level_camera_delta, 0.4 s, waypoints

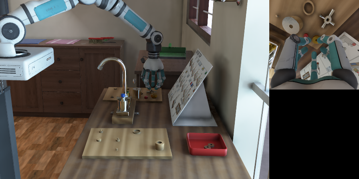R 96 472 1574, -1 100 -1, 93 0 -37, 41, tips 0 -28 146, 27 -9 146, 17 23 147, -17 23 146, -27 -9 146. Base. Camera 1352, 0 30 95, 100 0 0

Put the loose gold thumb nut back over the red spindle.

R507512505500500499501t500500500i500500500m500500500r499501500l500500500 B500500500
